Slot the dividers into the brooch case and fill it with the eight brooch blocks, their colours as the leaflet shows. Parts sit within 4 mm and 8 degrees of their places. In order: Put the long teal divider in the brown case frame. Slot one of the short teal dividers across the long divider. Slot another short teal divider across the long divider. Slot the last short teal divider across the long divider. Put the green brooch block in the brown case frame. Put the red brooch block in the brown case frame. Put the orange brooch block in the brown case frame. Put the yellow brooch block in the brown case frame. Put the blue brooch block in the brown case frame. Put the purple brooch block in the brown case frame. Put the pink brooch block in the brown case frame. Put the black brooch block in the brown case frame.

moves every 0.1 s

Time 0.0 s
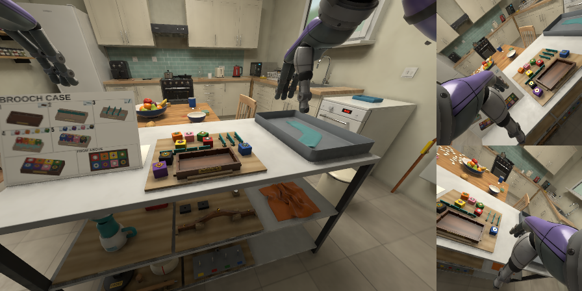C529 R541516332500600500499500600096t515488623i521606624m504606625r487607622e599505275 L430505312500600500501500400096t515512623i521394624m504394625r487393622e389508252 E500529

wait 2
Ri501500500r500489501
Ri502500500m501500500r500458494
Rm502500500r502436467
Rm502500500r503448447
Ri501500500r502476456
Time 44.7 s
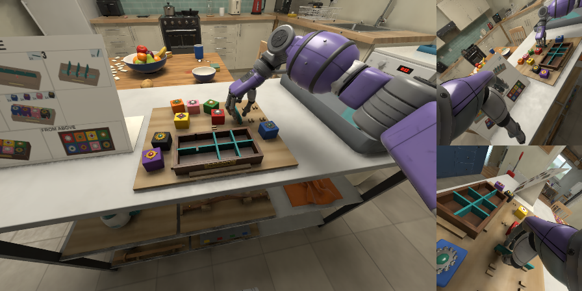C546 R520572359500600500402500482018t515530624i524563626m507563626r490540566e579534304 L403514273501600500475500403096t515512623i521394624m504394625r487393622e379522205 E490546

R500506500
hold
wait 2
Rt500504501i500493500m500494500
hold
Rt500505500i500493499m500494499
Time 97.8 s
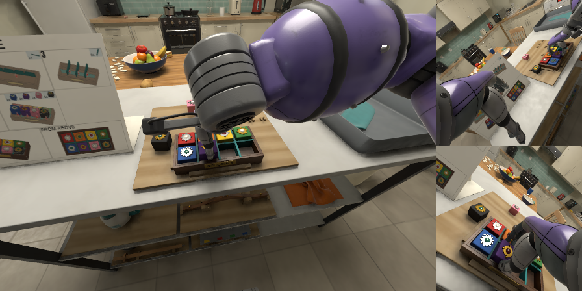C546 R496564313502600504479497598040t516516624i524572625m506571625r490544555e574512305 L403513273501600500475500403096t515512623i521394624m504394625r487393622e379521205 E490546

R500502500t500499500i500501500m500501500
Rt500499500i500502500m500501500
Rt500499500i500503500m500502500
R500498501t500498500i500503500m500503500
R499491504t500495500i500508500m500507500r500499502e500492498
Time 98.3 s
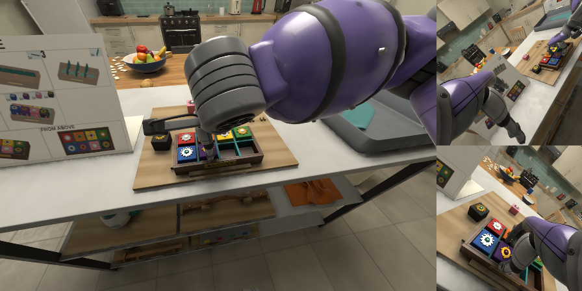C546 R496564313502600504479497598045t515513625i524574625m506573626r490544555e574512305 L403513273501600500475500403096t515512623i521394624m504394625r487393622e379521205 E490546

R497485509t500491500i500513500m500513500r500498506
R493488524t500494500i500510500r500497506
R489495539499500500500t500498500r500498507
R487498548r500499505e490505504
R486500551499501501500r500500504e488503504
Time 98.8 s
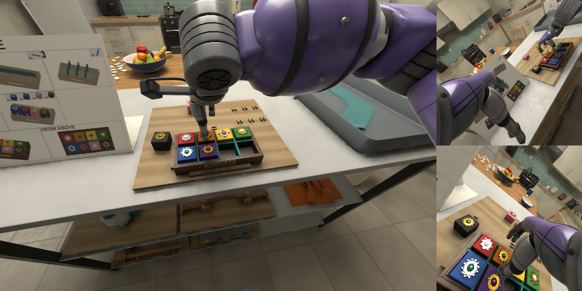C546 R491560329503600502479498598064t515507625i524586625m507586626r490540564e571512305 L403514273501600500475500403096t515512623i521394624m504394625r487393622e379522205 E490546

R486500551r500500502e484504505
R485500553500501501500e480506506
R485500552e478506505
R485501553500500501500e473507505
R485500552500500501500e469506504
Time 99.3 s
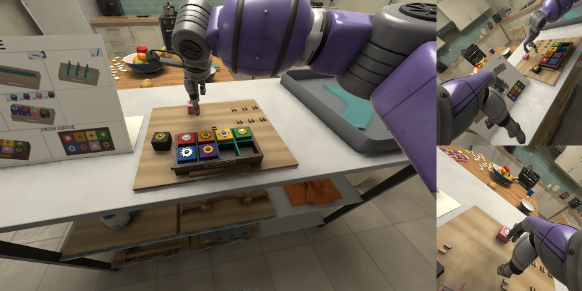C546 R483560357502600500480500598064t515507625i524586625m507586626r490540566e559514308 L403514273501600500475500403096t515512623i521394624m504394625r487393622e379522205 E490546

R486501549500501502500e466506503
R490508536
R494513522
R497511511
R498505504
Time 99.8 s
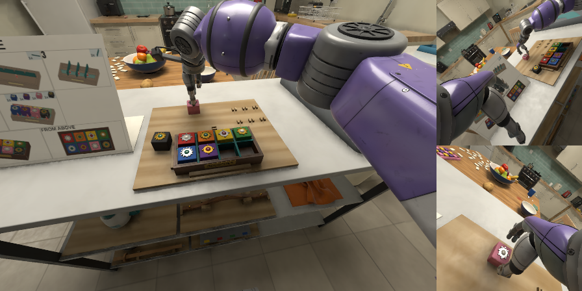C546 R478563374500600499481501598064t515507625i524586625m507586626r490540566e547518309 L403513273501600500475500403096t515512623i521394624m504394625r487393622e379521205 E490546

hold
hold
hold
R500505499500501500500t500502500i500497500m500497500
R499510499t500504500i500495500m500495500
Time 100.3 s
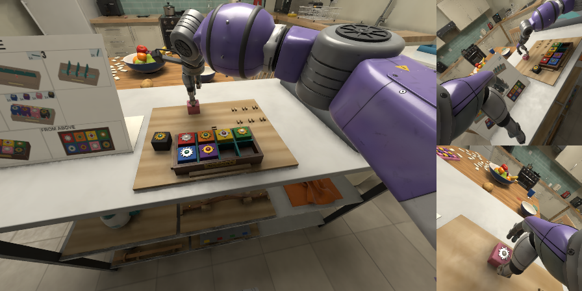C546 R478565374500600500481500598063t515508625i524586625m507586626r490540566e547519309 L403513273501600500475500403096t515512623i521394624m504394625r487393622e379522205 E490546

R499512499500501500500t500504500i500495500m500495500
R500511500t500504500i500495500m500495500
R501508500t500504500i500495500m500495500
R500504500t499504500i500495500m500494500
Rt499504500i500495500m500494500
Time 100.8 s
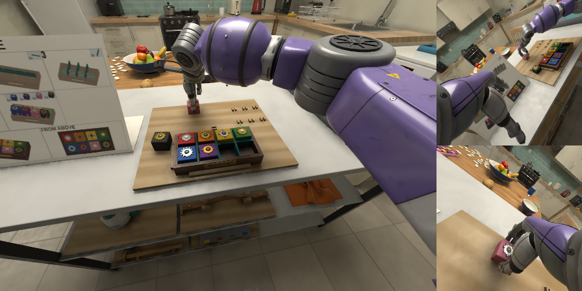C546 R478569374500600500482500598050t516513625i524578625m506578626r490540566e547521309 L403513273501600500475500403096t515512623i521394624m504394625r487393622e379522205 E490546

Rt500504500i500495500m500494500
Rt500504500i500495500m500494500
Rt500499500i500495500m500499500
Rt500503500i500499500m500498499
Rt501509498i499498499m500496498r500500499
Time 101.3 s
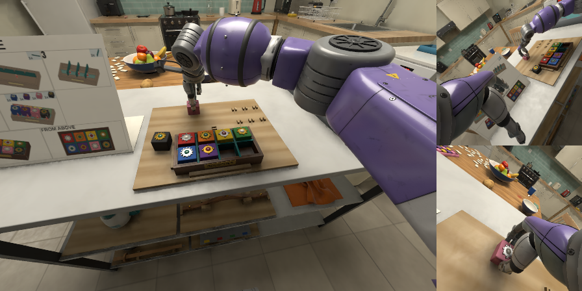C546 R478569374500600500482500598043t515514625i524572626m506573626r490540566e547521309 L403513273501600500475500403096t515512623i521394624m504394625r487393622e379522205 E490546

R500499500t501516498i499496499m500494498r500500497
R500491500t501516497i499494499m500493498
R500480499i499492499m499492498r500500497
R502468497m499491498r500500497
R505461492e507478497
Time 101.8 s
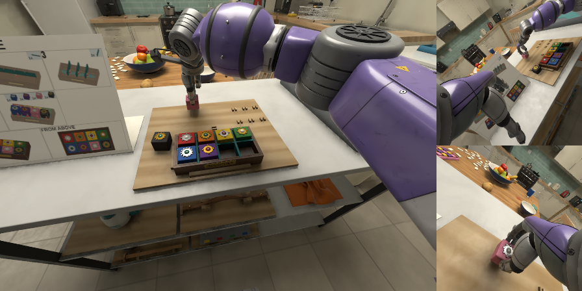C546 R478564373500600500482500598040t515517624i523573626m506572625r490540562e547518309 L403513273501600500475500403096t515512623i521394624m504394625r487393622e379521205 E490546

R513470476t500515498m500492498r500500497e523479498
R520485460e540486496
R525496453r500501497
R525499451
R524501451
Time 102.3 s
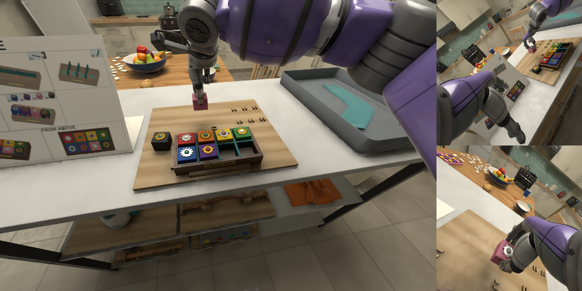C546 R489553353500600501482499598040t515517624i523572626m506572626r490541558e566511306 L403514273501600500475500403096t515512623i521394624m504394625r487393622e379522205 E490546

R525500451r500501498e535496490
R526500451e533493488
R525501451e528494488
R525501451
R523501454
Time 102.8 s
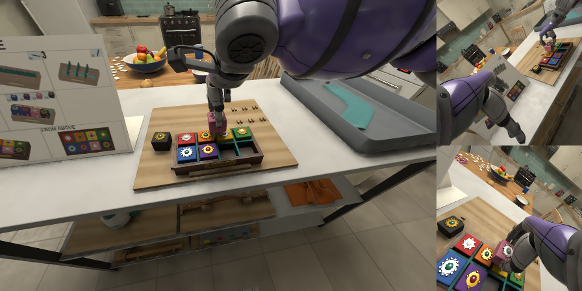C546 R502553327499600501482499598040t515517624i523572626m506572626r490542556e583509300 L403514273501600500475500403096t515512623i521394624m504394625r487393622e379522205 E490546

R518506464
R512511476
R506510488
R502506496
hold
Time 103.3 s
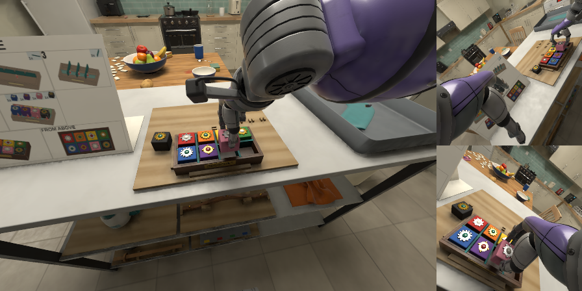C546 R508557315500600500482500598040t515517624i523572626m506572626r490542556e589511298 L403514273501600500475500403096t515512623i521394624m504394625r487393622e379522205 E490546

hold
hold
R500505501501499500500
R501510501502498501500
R501512500502499502500
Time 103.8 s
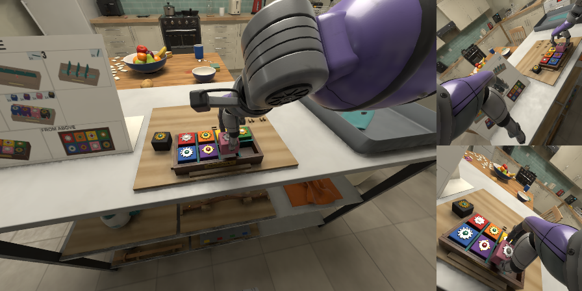C546 R508559316499600502481498598040t515517624i523572626m506572626r490542556e589512298 L403514273501600500475500403096t515512623i521394624m504394625r487393622e379522205 E490546

R500511499e503505500
R500511500e502502500
R500509500
R500506500
hold
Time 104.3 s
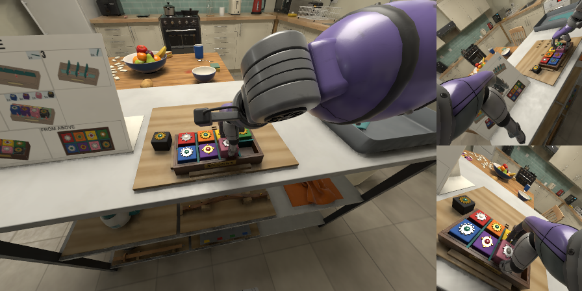C546 R508564316498600502481497598040t515517624i523572626m506572626r490542556e590514298 L403513273501600500475500403096t515512623i521394624m504394625r487393622e379521205 E490546

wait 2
R500500500t500508499i500497499m500496499
R500501500t499500500i500499500m500499500
R500502500t500499500i500501500m500501500
R500502500t500499500i500502500m500502500
Rt500499500i500503500m500503500
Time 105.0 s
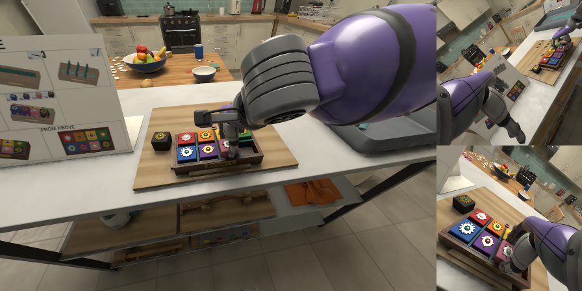C546 R508564316498600502481497598044t514514624i523573625m506573626r490542556e590515298 L403513273501600500475500403096t515512623i521394624m504394625r487393622e379521205 E490546

R500498500t500498500i500504500m500503500
R497491501t501492500i500512500m500512500r500499504
R491486503t501492500i500513500m500513500r500498506
R477488506500501500500t501495500i500509500m500510500r500498506
R463494509500503499500t500499500m500504500r500499506
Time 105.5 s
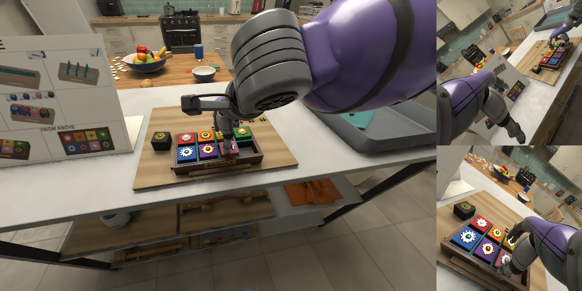C546 R503560317498600502481497598064t515507625i523586625m506586626r490540561e584512301 L403513273500600500475500403096t515512623i521394624m504394625r487393622e379521205 E490546

R455498511499505499500e450493518
R450500512499505500500r500500503e444492514
R449500512500505500500r500500502
R450500512500505500500
R450500512500505500500
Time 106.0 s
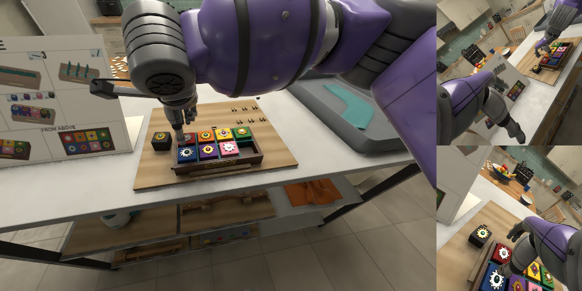C546 R477560323500600500491500600065t515507625i523587626m506587626r490540566e555510307 L403514273500600500475500403096t515512623i521394624m504394625r487393622e379522205 E490546

R454502511500504500500
R465507508500503500500
R478513506500503500500e476506498
R491511504e490503499
R497506501
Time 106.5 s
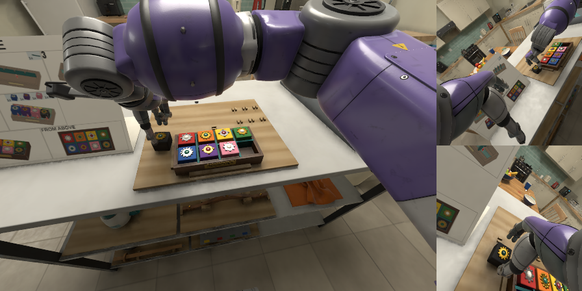C546 R461564327501600499497501600065t515507625i523587626m506587626r490540566e537512306 L403514273501600500475500403096t515512623i521394624m504394625r487393622e379522205 E490546

hold
hold
hold
R501505501t500504500i500496500m500495500
R501510501
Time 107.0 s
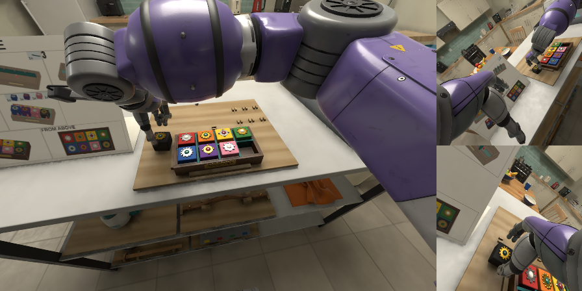C546 R461565327500600500497500600063t515508625i523586626m506586626r490540566e537513307 L403513273501600500475500403096t515512623i521394624m504394625r487393622e379522205 E490546

R500512500t500504500i500496500m500495500
R500511500t500504500i500495500m500495500
R500507500t500504500i500495500m500494500
R500503500t500504500i500495500m500494500
Rt500504500i500495500m500494500
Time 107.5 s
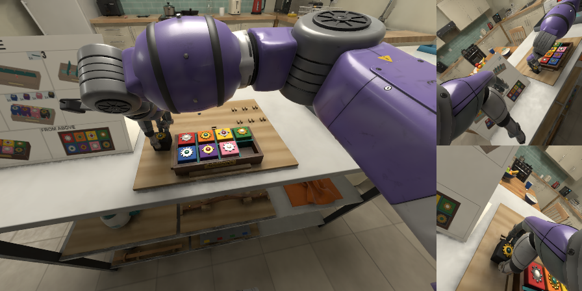C546 R461569327500600500497500600049t515514625i523578626m506577626r490540566e537515307 L403513273501600500475500403096t515512623i521394624m504394625r487393622e379522205 E490546

Rt500504500i500495500m500494500
Rt500504500i500495500m500494500
Rt500499500i500495500m500499500
Ri500494500m500500499
Rt500506499i500498499m500496498
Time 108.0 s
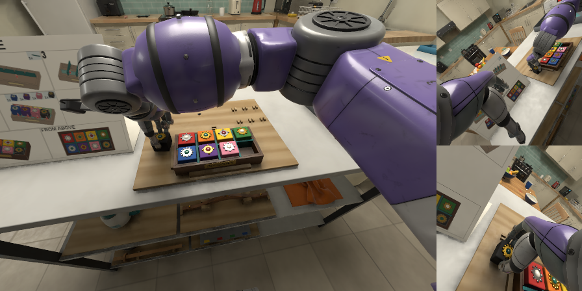C546 R461569327500600500497500600043t515514625i523572626m506573626r490540566e537515307 L403513273501600500475500403096t515512623i521394624m504394625r487393622e379522205 E490546

R500499500t501514498i500497499m500493498r500500497
R500492500t501519497i500496499m500492498
R500481500t501517497i499494499r500500497
R502469500i499493499m500491498r500500497e505482497
R507463499500498500500r500500497e511479497
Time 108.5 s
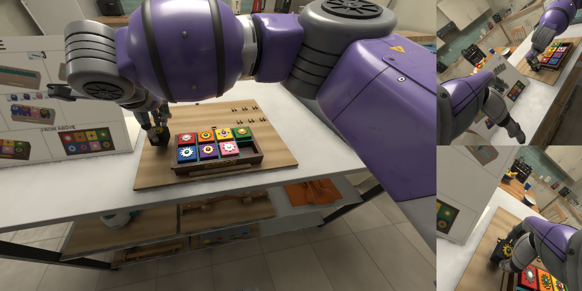C546 R461562327500600500497500600040t516517624i524573625m507572625r490540562e538512306 L403514273501600500475500403096t515512623i521394624m504394625r487393622e379522205 E490546

R523471496500497500500r500500497e525483499
R540484493500497500500
R549493493500497500500m499491497r500501497
R552498493500497500500
R552500492499497500500e555501493
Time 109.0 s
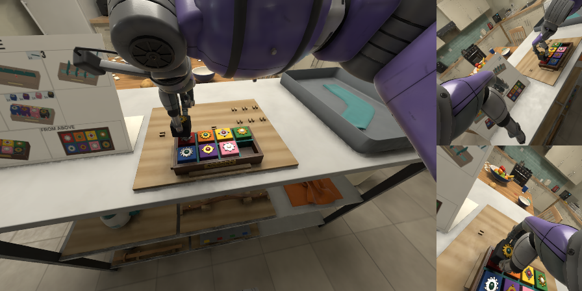C546 R479553324500600501492499600040t516517624i523572626m506572626r490541558e560507306 L403513273501600500475500403096t515512623i521394624m504394625r487393622e379521205 E490546

R552501492499497499500r500501498
R552501492499496499500
R552500492499496500500
R551500492500497500500r500502499e553508476
R546501493500497499500e548508474
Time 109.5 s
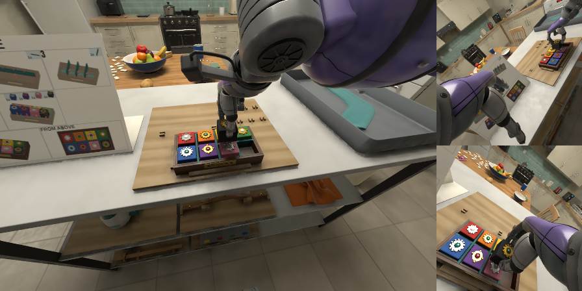C546 R510553320499600501484499599040t516517624i523572626m506572625r490542556e590511297 L403513273501600500475500403096t515512623i521394624m504394625r487393622e379522205 E490546

R536506495e537508477
R523511497499499499500
R512509499499499500500
R504505499
hold
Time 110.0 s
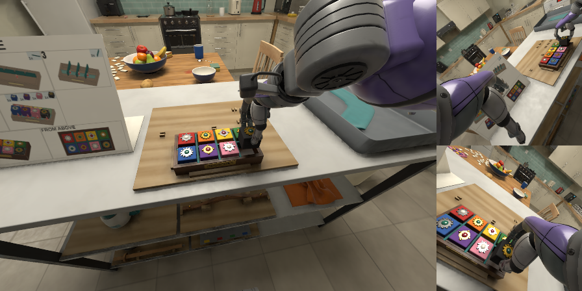C546 R522557318499600500482500598040t516517624i523572626m506572625r490544555e602515289 L403514273501600500475500403096t515512623i521394624m504394625r487393622e379522205 E490546

hold
hold
R500505500501499499500
R500510500502497498500
R499512500502497499500
